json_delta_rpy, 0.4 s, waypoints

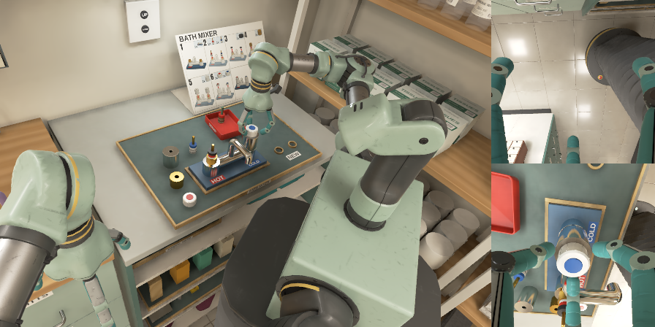R 365 -418 156, -1 0 -100, -64 77 1, 51, tips 0 -33 146, 30 17 146, -29 17 146. L 379 247 271, 0 0 -100, 0 -100 0, 142, tips 0 82 147, 71 -41 147, -71 -41 147. Base. Camera 115 401 818, 21 -69 -69, -90 -42 14

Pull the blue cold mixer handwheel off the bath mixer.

{"right": {"position": {"x": 0.0, "y": 0.3, "z": -6.1}, "grip": 0.27, "thumb": {"thumb_x": 0.0, "thumb_y": 6.5, "thumb_z": 0.0}, "index": {"index_x": -3.9, "index_y": -2.6, "index_z": 0.0}, "middle": {"middle_x": 6.3, "middle_y": -3.2, "middle_z": 0.0}}, "left": {"position": {"x": -0.3, "y": 0.0, "z": 0.1}, "rotation": {"roll": 0.0, "pitch": -0.1, "yaw": 0.0}}, "base": {"forward": -0.1, "left": -0.1, "turn_left": 0.0}}
